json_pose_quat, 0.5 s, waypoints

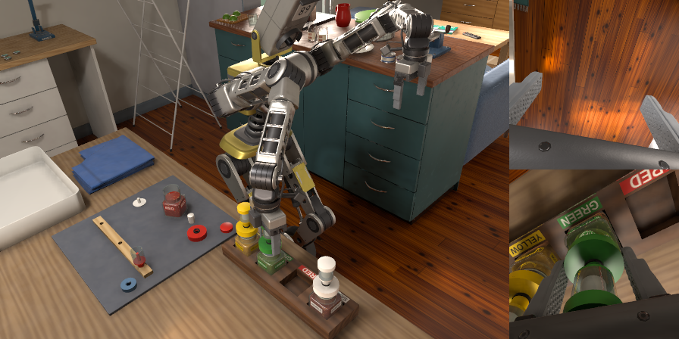R 456 -416 117, 0 0 -100, 97 -26 0, 59. L 475 141 331, 0 0 -100, 0 100 0, 110. Base. Camera 1089 -933 894, -66 51 -56, 65 76 -8
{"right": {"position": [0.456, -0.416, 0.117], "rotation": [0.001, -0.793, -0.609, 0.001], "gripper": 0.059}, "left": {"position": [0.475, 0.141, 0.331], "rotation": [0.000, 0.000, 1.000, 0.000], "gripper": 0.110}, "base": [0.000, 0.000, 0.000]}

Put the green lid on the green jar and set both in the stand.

{"right": {"position": [0.456, -0.416, 0.116], "rotation": [0.001, -0.926, -0.379, 0.001], "gripper": 0.054}}
